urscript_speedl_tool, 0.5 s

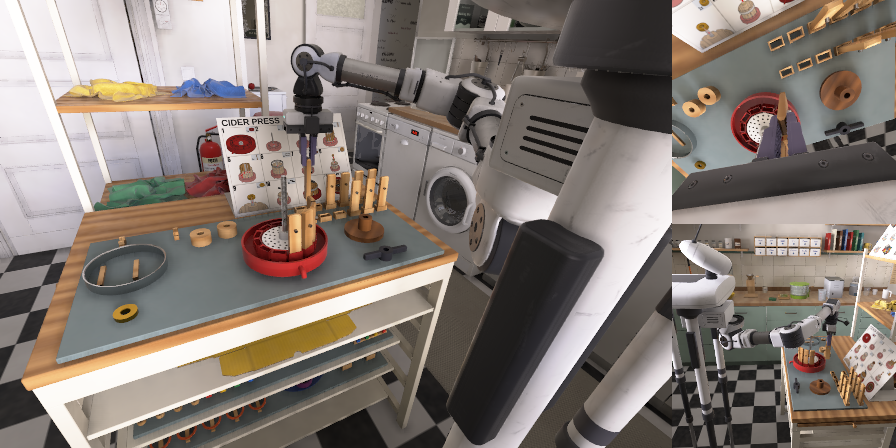R -58 258 777, 0 100 1, 95 0 31, 10. Base. Camera 477, 3 49 87, 100 -5 0

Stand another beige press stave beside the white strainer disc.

speedl(in_tool([-0.095, -0.051, 0.037, 0.00, 0.00, -1.14]), a=5)
rq_move(255)
set_base([0.000, 0.000, 0.000])
